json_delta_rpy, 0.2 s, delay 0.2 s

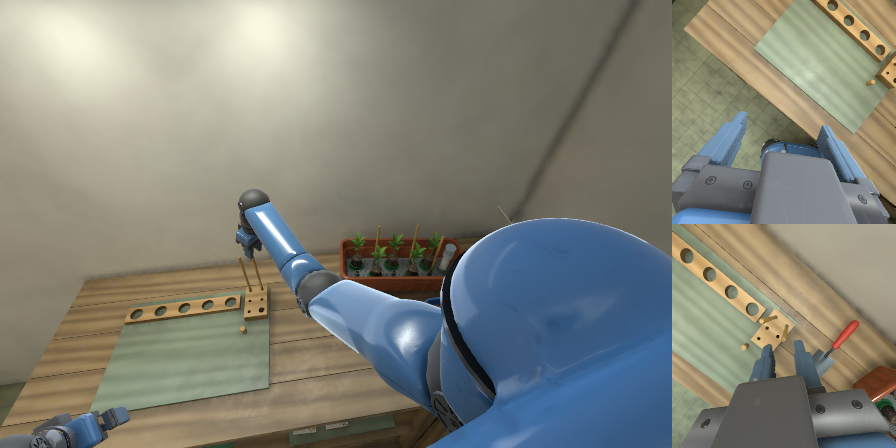R 737 -230 267, 25 9 -97, 34 -94 0, 28. L 469 221 312, 43 0 -91, 0 -100 0, 94. Base. Camera 95 -52 956, 57 -46 -68, -62 -78 0

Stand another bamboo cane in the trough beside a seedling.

{"right": {"position": {"x": 5.1, "y": 1.5, "z": -17.7}}}
